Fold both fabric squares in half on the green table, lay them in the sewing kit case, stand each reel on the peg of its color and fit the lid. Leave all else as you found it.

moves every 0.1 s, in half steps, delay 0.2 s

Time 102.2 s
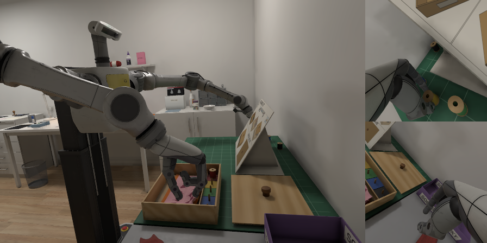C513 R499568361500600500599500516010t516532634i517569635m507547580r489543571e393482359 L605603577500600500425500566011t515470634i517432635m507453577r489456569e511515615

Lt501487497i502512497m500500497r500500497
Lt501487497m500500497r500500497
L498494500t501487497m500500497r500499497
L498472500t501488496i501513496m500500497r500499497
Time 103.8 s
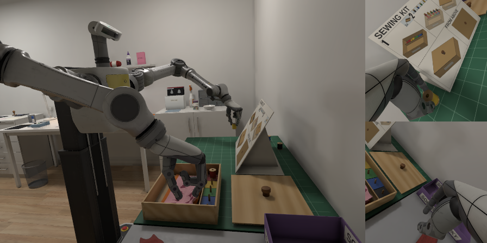C513 R498568361500600500599500516010t516532634i517569635m507547580r489543571e393483359 L567583578501600501433500575011t515469634i516432635m507452568r489453560e487490640

L457502397500512502500t501488497
L462500394500510500500t501488497
L463498396498510500500t501488497
L463500396498510500500t501488497e545522460
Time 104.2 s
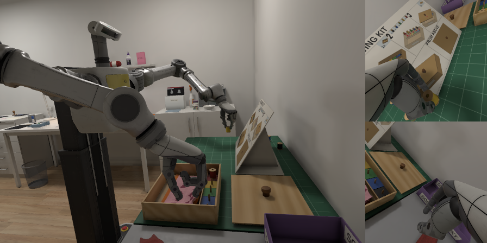C513 R499569361500600500599500516010t516532634i517569635m507547580r489543571e393483359 L558583556500600501440499580011t515469634i516432635m507452568r489453560e491493637

L465498396498510500500t501487497
L465498396498510500500t501487497
L463498396498510500500t501487497
L465500398500510500500t501488496
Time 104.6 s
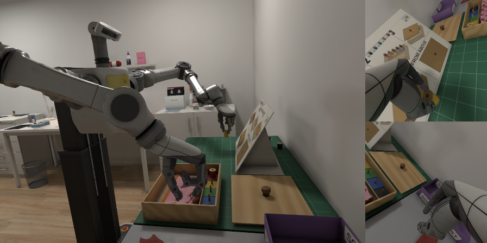C513 R499568361500600500599500516010t516532634i517569635m507547580r489543571e393483359 L550583534500600500446500584011t515469634i516432635m507452568r489453560e501499629

L465500398500510500500t501488496
L463498398498510498500t501488496e547524427
L463498398498510500500t501488497e545524426
L465498398498510500500t501488497e542524418
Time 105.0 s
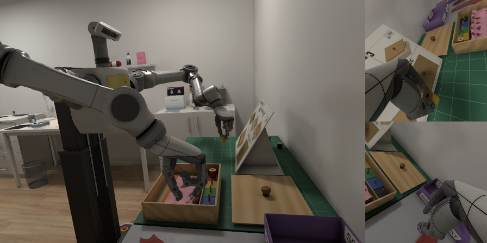C513 R499568361500600500599500516010t516532634i517569635m507547580r489543571e393483359 L543583511500600501452500588011t515469633i516432635m507452568r489453560e511504615

L465500398498510500500t501488497e541524414
L465496398500510498500t501488497e537518409
L463498398500510498500t501488497e532518405
L463498398498510500500t501488497e526518404
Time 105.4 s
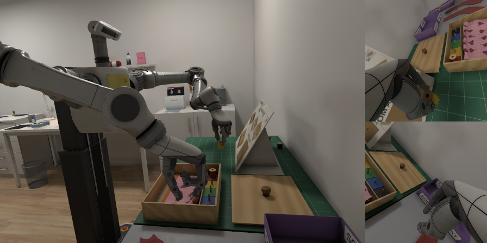C513 R499569361500600500599500516010t516532634i517569635m507547580r489543571e393483359 L536583489500600501459499591011t515469633i516432635m507452568r489453560e520509597

L463496398498510500500t501488497e520516405
L465496398498510498500t501488497e516508401
L465500400498510498500t501488497e511508396
L468498405498510500500t501488497e504510407
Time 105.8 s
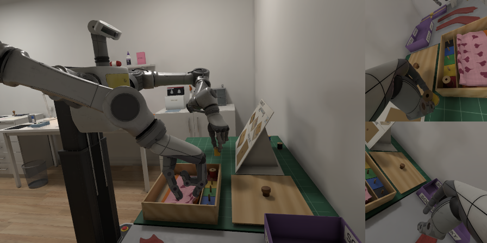C513 R499569361500600500599500516010t516532634i517569635m507547580r489543571e393483359 L529583466500600500466500594011t515469633i516432635m507452568r489453560e524511576

L469500417500510500500t501488497e499512415
L474508435t501488497e496514434
L478516452498502498500t501488497e495518446
L482524466t501488497e495526460
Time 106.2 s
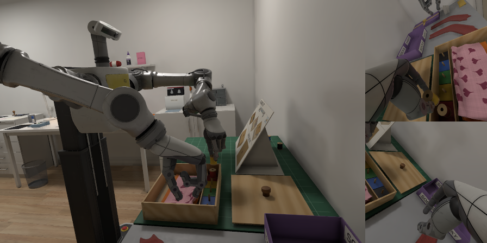C513 R499569361500600500599500516010t516532634i517569635m507547580r489543571e393482359 L523584448500600501472499596011t515469633i516432635m507452568r489453560e525513558

L483526476t501488497e494532470
L488514487t501488497
Lt501488497
L498500502t500488497
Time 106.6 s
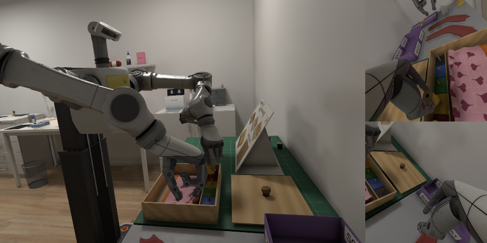C513 R499568361500600500599500516010t516532634i517569635m507547580r489543571e393482359 L520589441500600500472500596011t515469633i516432635m507452568r489453560e524517552

Lt500488497
Lt500487497
L500508502501500504500t500487497
L504518499503500508500t500487497
L502522502t500488497
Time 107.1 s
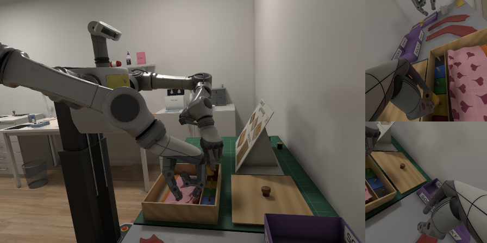C513 R499568361500600500599500516010t516532634i517569635m507547580r489543571e393483359 L520589441500600500472500596011t515469633i516432635m507452568r489453560e524518552

L500522502t500488497
L498524502t500487497
L498524502t500487497
L498522502t500487497
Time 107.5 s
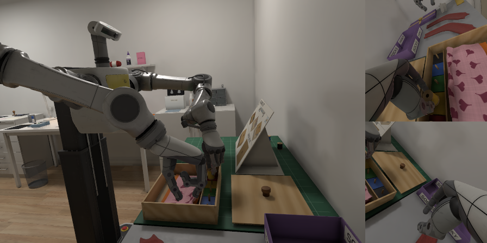C513 R499569361500600500599500516010t516532634i517569635m507547580r489543571e393483359 L520594441497600501472498596011t515469634i516432635m507452568r489453560e523521551

L498520502t500487496
L498512502t500487496
Lt500487496
Lt500488497
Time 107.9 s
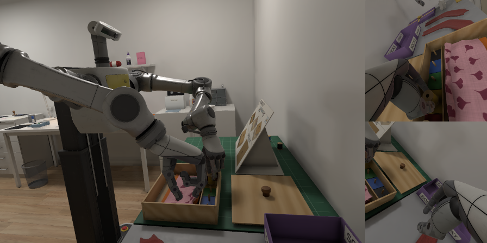C513 R499568361500600500599500516010t516532634i517569635m507547580r489543571e393483359 L520599441497600501472498596011t515469634i516432635m507452568r489453560e523525551

Lt500488497
Lt500491498i501510498
Lt500497499i500503499
Lt500500499i500499500
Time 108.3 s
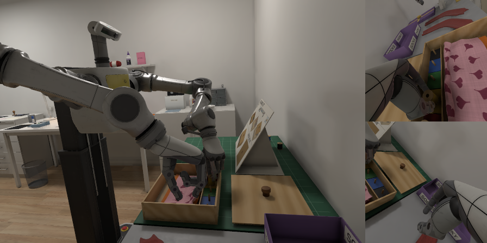C513 R499568361500600500599500516010t516532634i517569635m507547580r489543571e393483359 L520599441497600501472498596011t515469634i516432635m507452568r489453560e523525551

Lt500501500
hold
Lt500501500i500499500
hold
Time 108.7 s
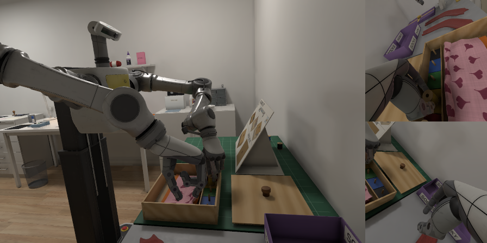C513 R499568361500600500599500516010t516532634i517569635m507547580r489543571e393483359 L520599441497600501472498596014t515471633i516430635m507452568r489453560e523525551

L496496502
hold
L496496502i500499500m500501505r500502505
L496494502t500501501i500497500r500503507
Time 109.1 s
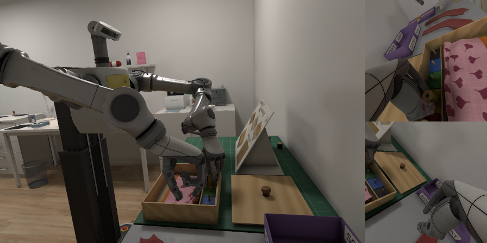C513 R499568361500600500599500516010t516532634i517569635m507547580r489543571e393483359 L520599441497600501472498596015t515471633i516429635m507452568r489453560e523525551

L496488502m500501508r500503507
L496484502r500501506
L496476502m500499504
L497466504m500500502
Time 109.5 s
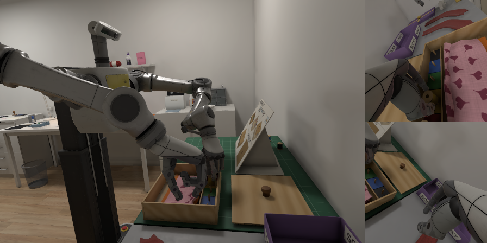C513 R499568361500600500599500516010t516532634i517569635m507547580r489543571e393483359 L519598441497600501472498596017t515472634i516426635m507453575r489456568e523523551

L501456510m500500502r500500501
L506452517m500500502e507454507
L514462534500494500500m500500502e507464523
L519476552500488500500t500502500i500499500
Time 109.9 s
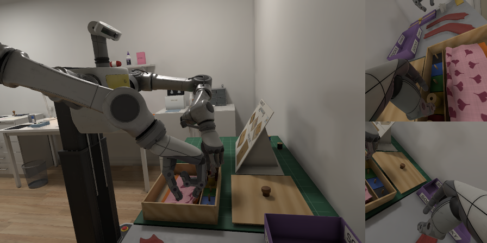C513 R499569361500600500599500516010t516532634i517569635m507547580r489543571e393483359 L520590442497600501472498596017t515472634i516426636m507453578r489456571e524517553

L526488577500484500500t499505500i500495500
L532494597500482500500t499506500i500494500
L534500607502480500500t499505500
L532500607502480500500
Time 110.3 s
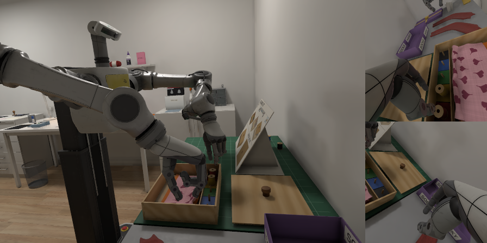C513 R499569361500600500599500516010t516532634i517569635m507547580r489543571e393483359 L525586455497600501464498593022t514476634i516422636m507453580r489456571e525515568

L532500607502480500500e487496590
L534498605500480500500e483488589
L534498605500480500500
L534500607502480500500
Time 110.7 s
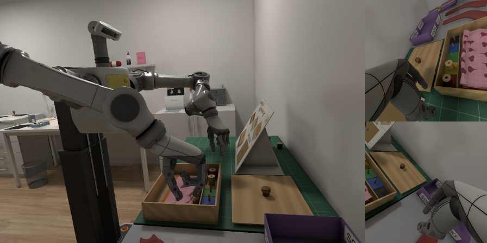C513 R499568361500600500599500516010t516532634i517569635m507547580r489543571e393483359 L532586478497600501450498587027t514479634i516419636m507453580r489456571e522515589

L534500607502480500500
L534500605500480500500
L534498605500480500500e463484575
L532498605502478500500e461480572
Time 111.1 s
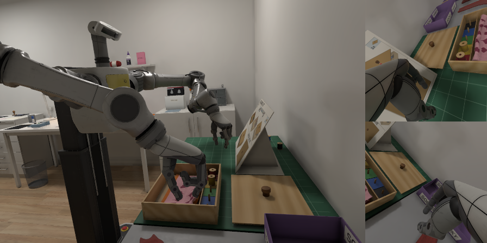C513 R499568361500600500599500516010t516532634i517569635m507547580r489543571e393483359 L539586500497600500438498578027t514479634i516419636m507453580r489456571e515514609

L534498605502478498500e460482566
L534500607500480498500
L534500607500480500500
L534500607502480500500
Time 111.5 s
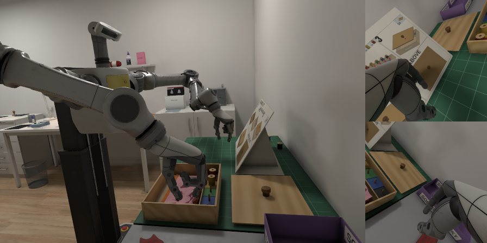C513 R499568361500600500599500516010t516532634i517569635m507547580r489543571e393483359 L547586522498600500426499567027t514479634i516419636m507453580r489456571e505510624

L534498605502480500500
L534500605500480498500e455480544
L534500605500480498500e458478538
L534498605500478500500
